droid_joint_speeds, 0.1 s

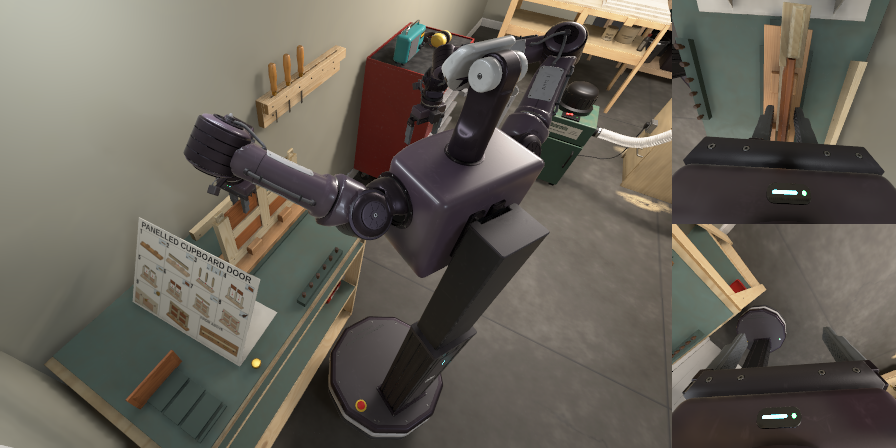R joints -32 132 34 118 -67 27 147, 430 -276 330, 0 0 -100, 0 -100 0, 110. L joints -41 132 18 101 -54 24 71, 474 384 244, 0 0 -100, 86 50 0, 28. Torso joints 857. Base. Camera -296 528 1050, 54 -35 -76, -50 -87 5

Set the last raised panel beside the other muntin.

[0.00, 0.00, 0.00, 0.00, 0.00, 0.00, 0.00, 0.00, 0.11, 0.01, -0.01, 0.01, -0.07, 0.07, -0.02, 0.74, 0.001, 0.000, 0.000, 0.00]
